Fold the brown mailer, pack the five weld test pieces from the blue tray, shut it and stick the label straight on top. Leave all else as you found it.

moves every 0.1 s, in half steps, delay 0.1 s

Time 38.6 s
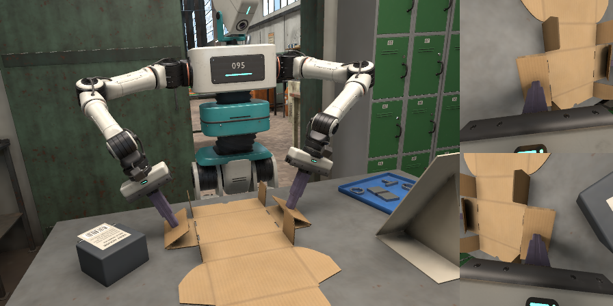C516 R456607445539592508410540481000e391516496 L541607463461592492410460481000e613516520

R455466491496500518500 L545466511503500480500
R434492487496500524500 L566492516504500476500
R428516484496500524500 L571516514507500476500
R436528484496500521500 L564528513506500477500e499490499
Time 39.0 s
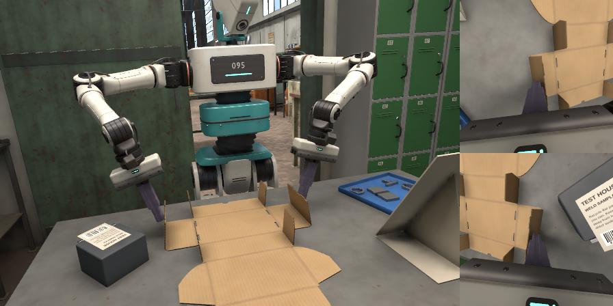C516 R445601442525597505405526480000e388511498 L552601465475597494406474480000e615509521

R462522493497500514500 L538520507503500486500e499490499
hold
hold
hold
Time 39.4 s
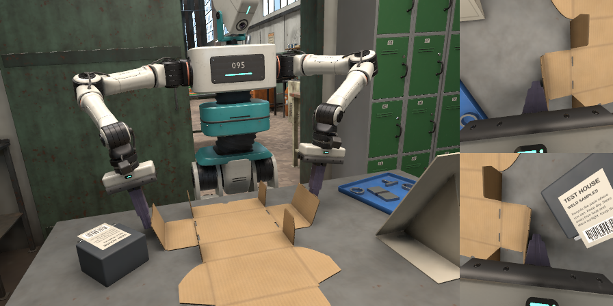C516 R438605441517598504404517480000e389512498 L559605467483598496404483479000e614507521

hold
L500500500
R508512500499500507500 L493512499501500493500
R525532503496500518500 L476532496506500480500
R530544504496498524500 L470544493507500476500
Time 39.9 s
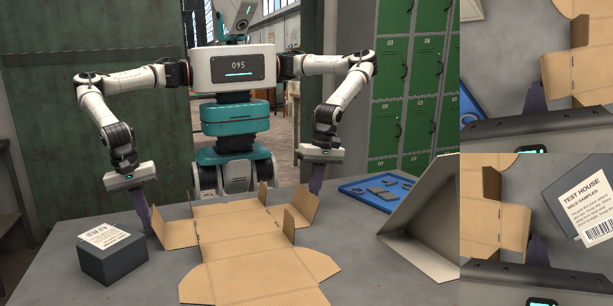C516 R439606441515599503403515480000e389512497 L558606466485599496403485479000e613507520

R524548504496498521500 L477548494504500479500
R518554504499500516500 L486556497506500486500
R520522497 L494562500506500492500
R497496494503500497500 L503506494501500501510
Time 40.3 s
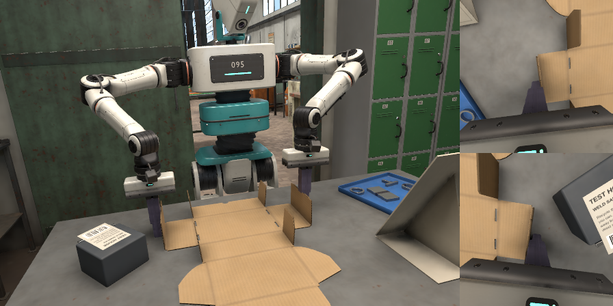C516 R444614443501600500402500479000e397514490 L552607465498600498402498479000e602507512

L507506496500500503505
hold
hold
hold
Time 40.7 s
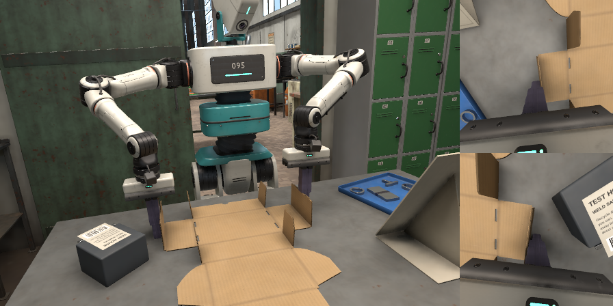C516 R443613442502600501402502479000e396514491 L552606464498600498402498479000e603506512

L500510503
L500508503
L500506503
L500504503
L500502503
R496502499499500501500 L506502503
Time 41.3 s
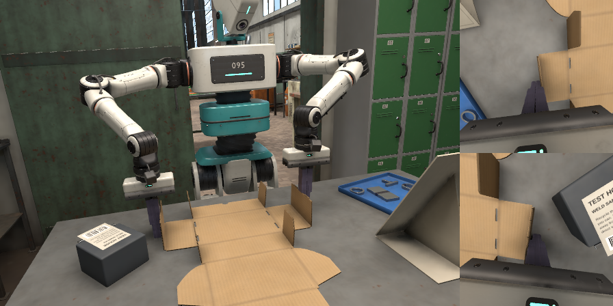C516 R443613442502600501402502479000e396514491 L552606464498600498402498479000e603506512

R480500491 L523496509504500499500
R468500487499500504500 L540494511506502497500
R469500489 L542500509
R477500494 L535514507
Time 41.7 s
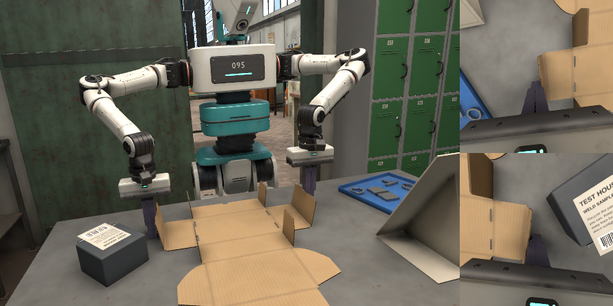C516 R439613440500600500402500479000e395514492 L557605465499600500402499479000e605506514

R486500497 L518536504
R499502499 L499548499
R520504503 L475536494
R537506509 L455518491
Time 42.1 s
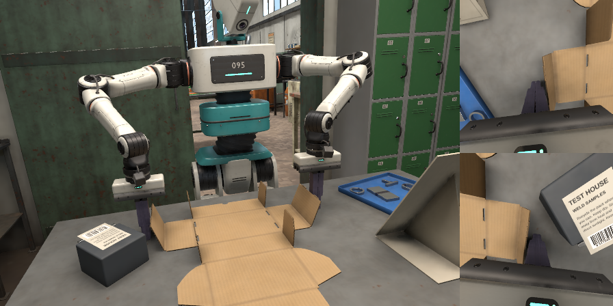C516 R436613440500600500402500479000e394514493 L561612466499600501402499480000e606509515

R542506511 L452508489
R538506507 L460506491
R523504503 L479504496
hold
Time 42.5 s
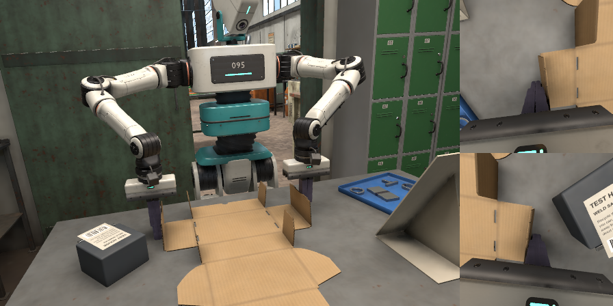C516 R444614441499600500402499479000e398515490 L552614464500600501402500480000e599512510

L494502500
hold
R510502504 L499502501
R525502511500502497500 L516502504
R544502519 L532502510500502500500e524492513
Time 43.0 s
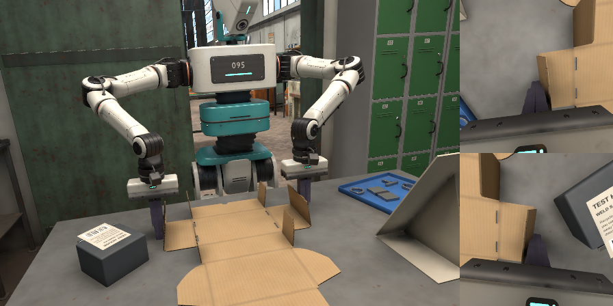C516 R445614441499600500402499479000e398515490 L552614464500600500402500479000e599512510

R552502521e521500485 L544502513e528490517
R554502523501502499500 L542502511501502501500e530496518
R552502521 L542504511501504501500e528498520
R551502523 L541502513e528496520
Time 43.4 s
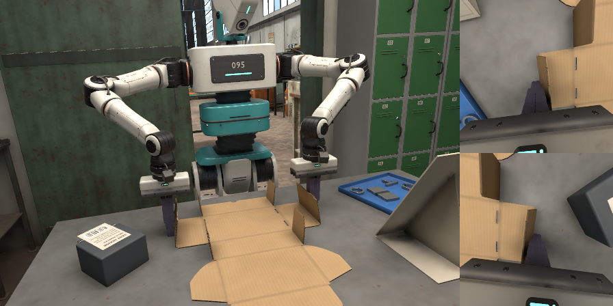C516 R453614445498600500402498481000e401515487 L560614466500600500402500481000e605510514

R552502521500502497500 L542504511e528494523
R547502521 L540502511500502500500
R532502513 L521504507
L503502503
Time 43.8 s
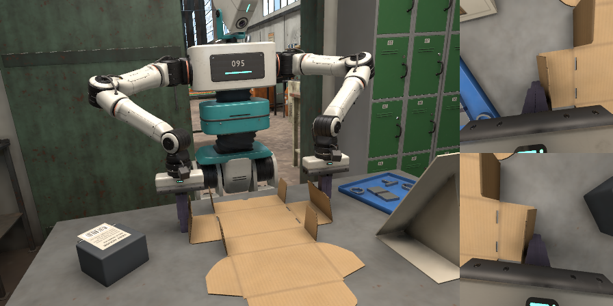C516 R462614449498600499402498482000e406514485 L570614469500600500402500482000e611509518

hold
hold
R506504500 L494504500
R504504499 L492504500
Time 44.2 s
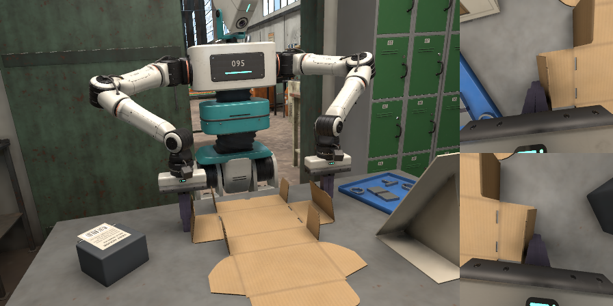C516 R463614450498600500402498482000e406515485 L570614469500600500402500482000e611509519

R504502499 L492502500
R506496500 L492496500
R507486499 L492486500
R508476500 L490476499500500503500
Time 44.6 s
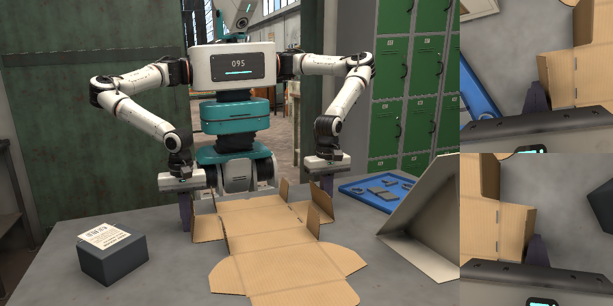C516 R463614449499600500402499482000e406515485 L570614469501600501402501482000e611509519

R513468501501500490500 L486468497499500510500
R520468503504500482500 L480466497496500518500
R527468504504498476500 L473468496496500524500
R534470506506498472500 L466472494496500530500
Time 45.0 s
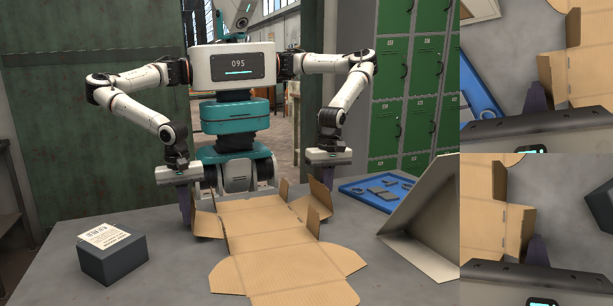C516 R464608450506600501402506482000e403512486 L569608469494600499402493482000e614507521

R544472507506500469500 L455474491494500531500
R554478511504500470500 L443474489494500531500
R564480513504500479500 L436478487496500521500
R555486510 L443486489
